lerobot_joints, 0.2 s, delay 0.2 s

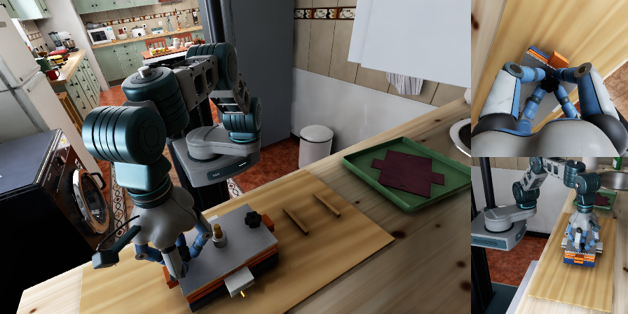R joints -44 87 35 63 1 83 147, 517 -207 103, 0 0 -100, -98 19 0, 30, tips 0 -24 156, 23 0 157, 0 25 157, -22 0 157. Torso joints 583. Base. Camera 798 -185 484, -76 31 -58, 45 89 -11
{"j1.pos": -43.6, "j2.pos": 87.2, "j3.pos": 34.5, "j4.pos": 62.9, "j5.pos": 0.5, "j6.pos": 82.8, "j7.pos": 146.8, "grip.pos": 18, "thumb_x.pos": 0.0, "thumb_y.pos": -24.0, "thumb_z.pos": 155.8, "index_x.pos": 23.3, "index_y.pos": 0.0, "index_z.pos": 156.6, "middle_x.pos": 0.0, "middle_y.pos": 24.6, "middle_z.pos": 156.6, "ring_x.pos": -22.0, "ring_y.pos": 0.0, "ring_z.pos": 156.8, "t1.pos": 583.0, "forward.pos": 0.0, "left.pos": 0.0, "turn_left.pos": 0.0}

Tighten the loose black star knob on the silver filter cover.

{"j1.pos": -43.6, "j2.pos": 87.2, "j3.pos": 34.8, "j4.pos": 61.9, "j5.pos": 0.4, "j6.pos": 83.6, "j7.pos": 158.2, "grip.pos": 9, "thumb_x.pos": 0.0, "thumb_y.pos": -2.2, "thumb_z.pos": 144.2, "index_x.pos": -11.1, "index_y.pos": 0.0, "index_z.pos": 134.7, "middle_x.pos": 0.0, "middle_y.pos": -8.7, "middle_z.pos": 135.5, "ring_x.pos": 12.0, "ring_y.pos": 0.0, "ring_z.pos": 134.7, "t1.pos": 580.8, "forward.pos": -0.1, "left.pos": 0.0, "turn_left.pos": 0.0}
